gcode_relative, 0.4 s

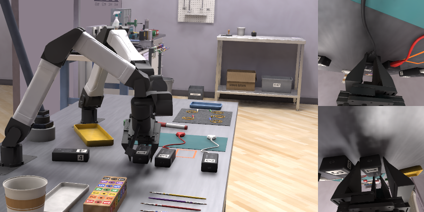R 413 -143 14, -10 49 -86, -98 -18 1, 61. L 389 -35 17, 10 -49 -86, 98 19 1, 20. Camera 860 -1656 484, -25 95 -19, 97 26 3

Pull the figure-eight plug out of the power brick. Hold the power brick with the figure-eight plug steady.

T1 G91 G1 X0.2 Y0.4 Z-0.5 A0.2 B-0.1 C0.1 S38.1
T2 G91 G1 X0.0 Y0.0 Z0.0 A0.0 B0.0 C0.0 S9.0
